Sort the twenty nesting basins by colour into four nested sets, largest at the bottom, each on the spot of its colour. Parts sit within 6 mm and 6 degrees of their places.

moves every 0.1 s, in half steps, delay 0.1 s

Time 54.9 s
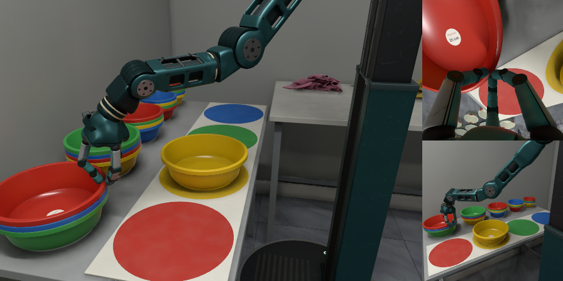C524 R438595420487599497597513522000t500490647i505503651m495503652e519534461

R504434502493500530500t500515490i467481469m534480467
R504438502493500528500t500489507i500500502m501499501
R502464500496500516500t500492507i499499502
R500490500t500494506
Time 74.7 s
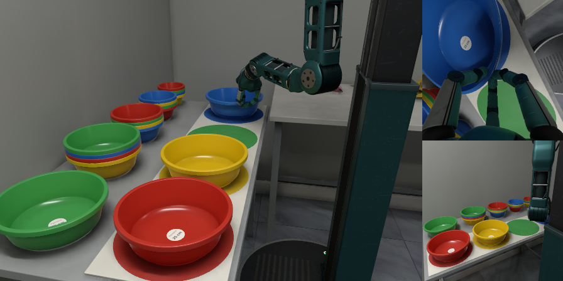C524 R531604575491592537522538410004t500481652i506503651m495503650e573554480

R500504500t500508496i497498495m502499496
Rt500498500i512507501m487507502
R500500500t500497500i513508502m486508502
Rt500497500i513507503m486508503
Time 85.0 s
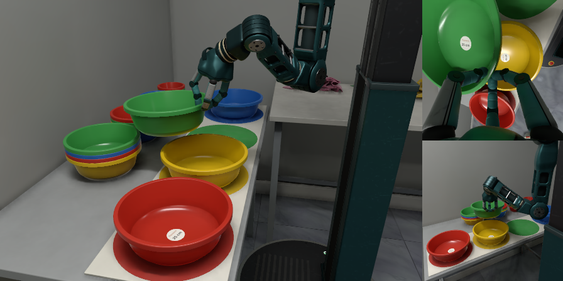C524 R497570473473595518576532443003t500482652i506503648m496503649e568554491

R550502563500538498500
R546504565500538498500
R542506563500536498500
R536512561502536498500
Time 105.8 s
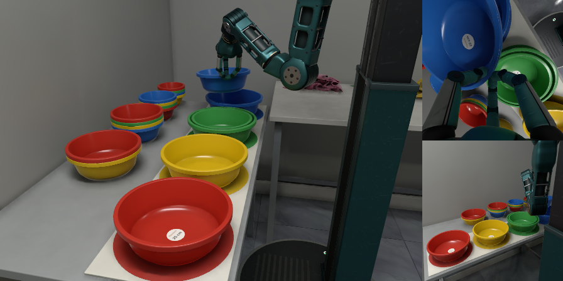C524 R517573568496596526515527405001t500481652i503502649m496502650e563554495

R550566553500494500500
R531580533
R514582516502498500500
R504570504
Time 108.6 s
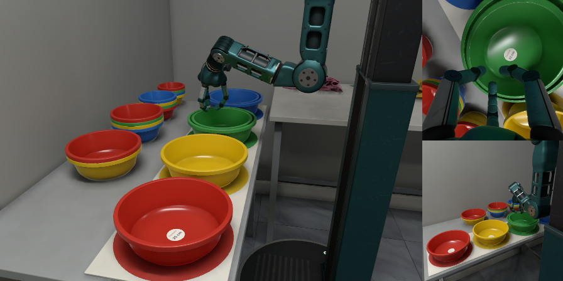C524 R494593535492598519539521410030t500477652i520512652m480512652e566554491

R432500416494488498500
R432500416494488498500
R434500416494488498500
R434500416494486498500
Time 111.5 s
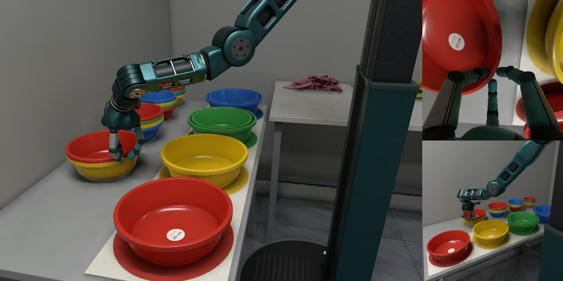C524 R437603463494600506569509428018t500480653i514508652m486508652e512531469

R500500500i496498500m504498500
Ri496498500m504497500
Ri496498500m505497500
Ri496497500m500500499
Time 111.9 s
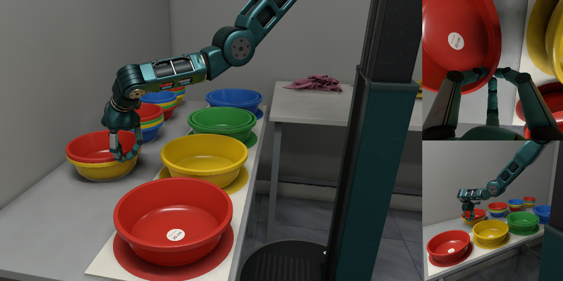C524 R437603463494600506569509428012t500480653i510506653m490506653e512531469

Ri495497500m499500499
R500492500t500503499i497498498m505497498
R500486500t500508497i493496495m510494496
R500490500t500512495i489493492m514492493
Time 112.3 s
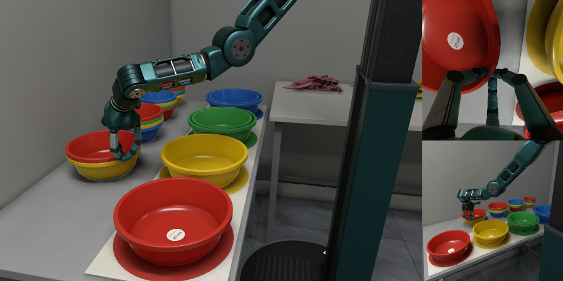C524 R437602463494600506569509428008t500480653i507504653m492505652e513532470

R500496500t500512495i488493492m513492492
Rt500512495i488493492m513492492
hold
R500496500500500502500t500515493i484491489m516490489
R500482500506500506500t500524487i474485478m526484478
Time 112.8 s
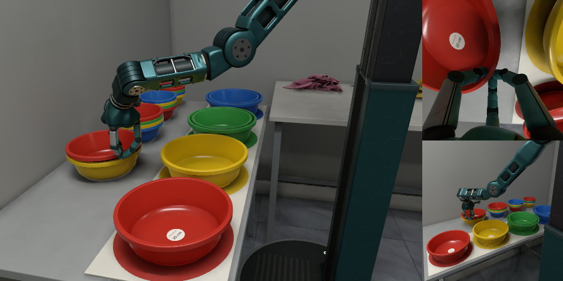C524 R437601463494600506569509428006t500481652i506503652m493504652e513532470

R502466500512500510500t500530481i468481469m533480469
R502450498516500516500m533480469
R502440498521500519500m533481468
R504438498523500521500m533481469
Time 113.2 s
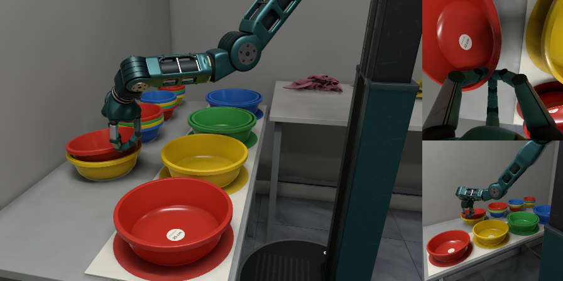C524 R437593463485598516568522430003t500482652i505503651m494503651e519536468

R504444498520500517500
R502460498512500510500
R498474500504500504500
R498486502502500502500
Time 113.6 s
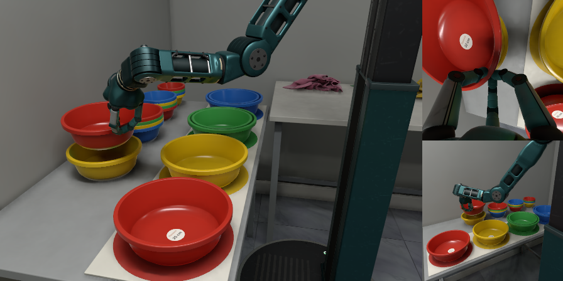C524 R437582463475593526565537433003t500482652i505503651m494503651e521537466

hold
hold
hold
R515492482500498500500
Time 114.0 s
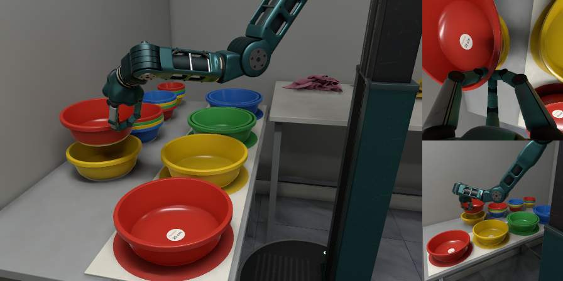C524 R437581463474593527564537433003t500482652i505503651m494503651e522537466

R533484463500494500500
R552484443498492498500
R564488428498492496500
R570492422498490496500
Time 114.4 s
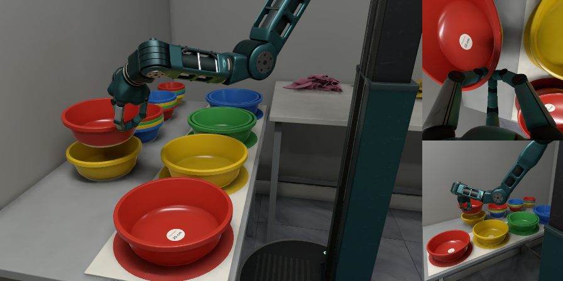C524 R445578453474593524568536436003t500482652i505503651m494503651e528540463

R572494422498490496500
R572498422498490496500
R570498420496490496500
R570498420496490496500
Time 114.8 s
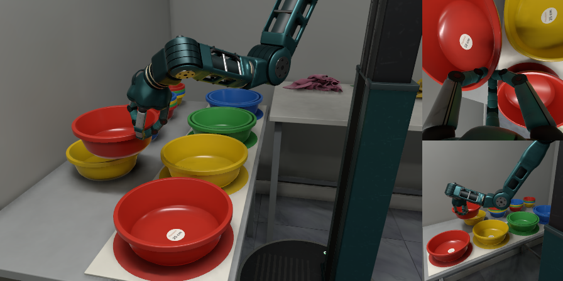C524 R461578435475595521574533441003t500482652i505503651m494503651e536542458

R572498420498490496500
R572500420498490494500
R570500420498490494500
R570500420496490496500
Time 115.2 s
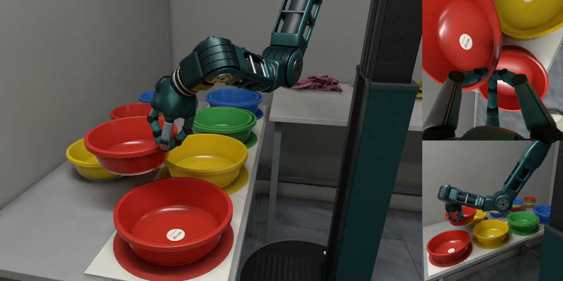C524 R477577417476596516579529446003t500482652i505503651m494503651e541540451

R570500420496490496500
R570498418498490494500
R568502420498492494500
R562518426498492496500
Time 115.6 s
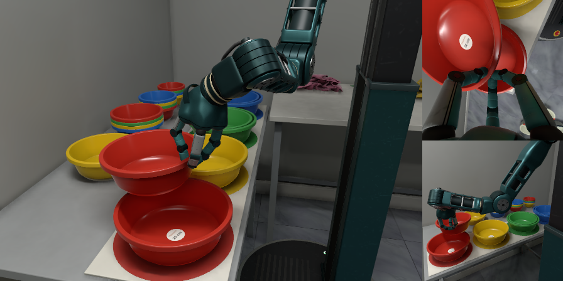C524 R492578399479597513584525451003t500482652i505503651m494503651e547536442

R554536434498494496500
R535558459
R516572484498498498500
R504566496
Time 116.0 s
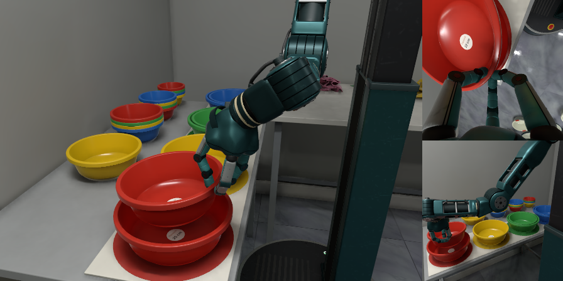C524 R502588388480597511586523454003t500482652i505503651m494503651e549532436

R500548500t500523487i475486479m527485478
R500534500t500508496i491495494m510494494
R500524500t500499500i501500500m499500500
R500512500t500499500
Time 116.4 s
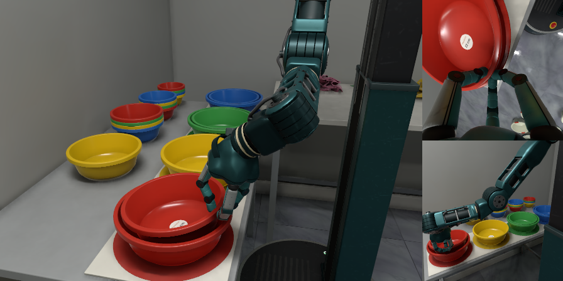C524 R503598387481598511586522454005t500481653i506503651m494504651e549531434

Rt500499500i501501500m499501500
Rt500499499i501501499m499501499
Rt500495499i506503500m494503500
Rt500494500i510506501m490506501
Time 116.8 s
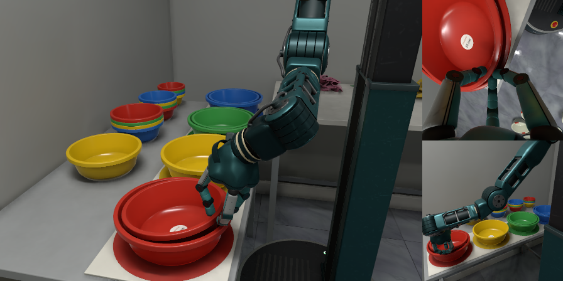C524 R503599387481598510586522454010t500478652i508505651m492505651e549531434

Rt500497500i510506501
R498498504i507504501m493504501
R485490520t500502500i505503501
R469484543498500498500t500503500
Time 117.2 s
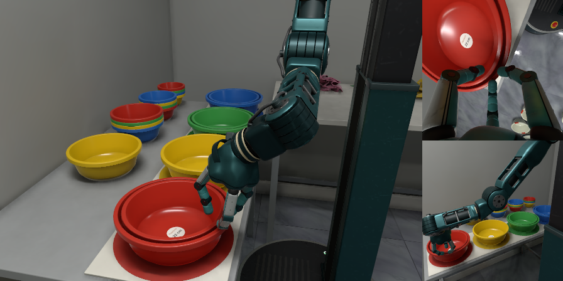C524 R502599388481598511586522455028t500474652i518510652m482511653e549533436

R452484565m499501500
R440488582498500498500
R436492588498500496500
R436496588
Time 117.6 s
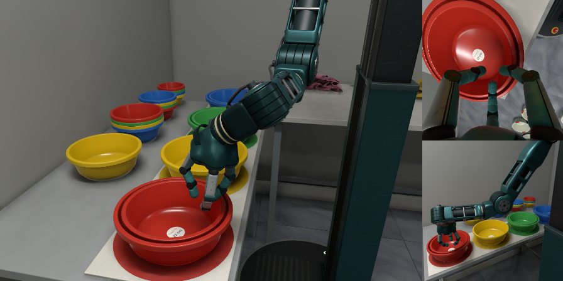C524 R491595403483598509587519454029t500477652i520512653m480511653e546541451

R436498588500500498500
R436500588498500496500
R434500588
R435498590500500498500
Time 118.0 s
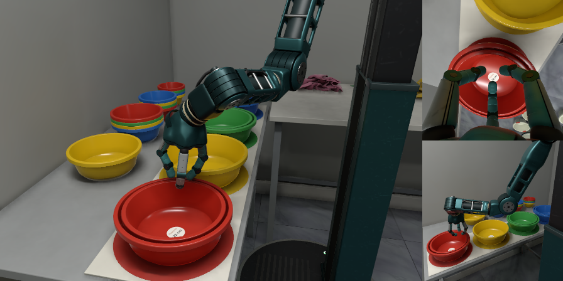C524 R477595423486599507587516454029t500477652i520512653m480511653e542546462

R435498590498500498500
R436502588498500496500
R436502588
R436502588500500498500
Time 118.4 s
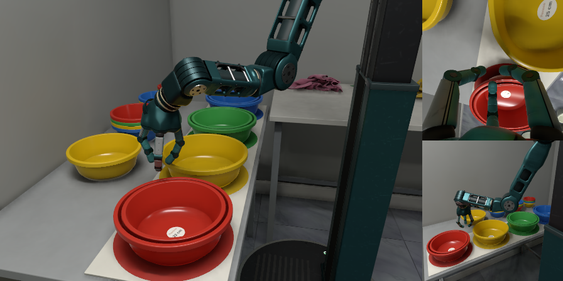C524 R462595442489599506588512454029t500477652i520512653m480511653e537546470

R436504588498500498500
R436506584498502498500
R446508574498502498500
R456508561
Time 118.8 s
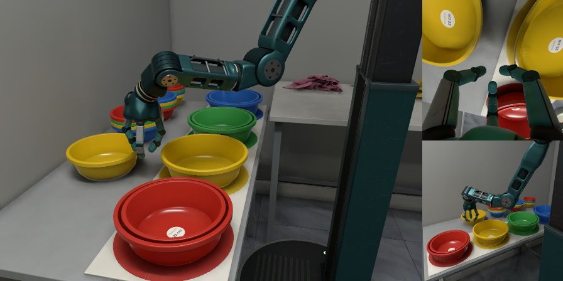C524 R448596461491600505588510453029t500477652i520512653m480511653e529544476

R469512543500500500500
R481512525
R492508510
R498502504
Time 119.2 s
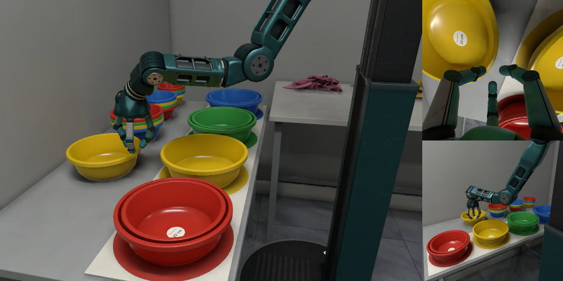C524 R442599469492600504588509453029t500477652i520512653m480511653e526543478

R502500500500500500500
hold
R500502500
R500514500
